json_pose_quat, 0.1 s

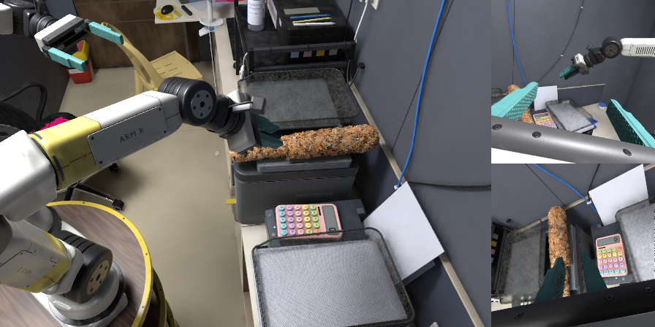R 515 -352 1259, 69 -22 -69, -59 -72 -37, 26. L 417 74 1355, 15 -99 -7, -99 -14 -5, 110. Camera 11 -672 1818, 53 42 -74, 62 -79 0
{"right": {"position": [0.515, -0.352, 1.259], "rotation": [0.046, -0.839, 0.374, -0.392], "gripper": 0.026}, "left": {"position": [0.417, 0.074, 1.355], "rotation": [0.433, 0.542, -0.491, 0.527], "gripper": 0.110}}

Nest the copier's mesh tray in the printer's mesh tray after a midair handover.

{"right": {"position": [0.564, -0.350, 1.246], "rotation": [0.048, -0.838, 0.363, -0.404]}, "left": {"position": [0.416, 0.074, 1.355], "rotation": [0.433, 0.541, -0.492, 0.527]}}
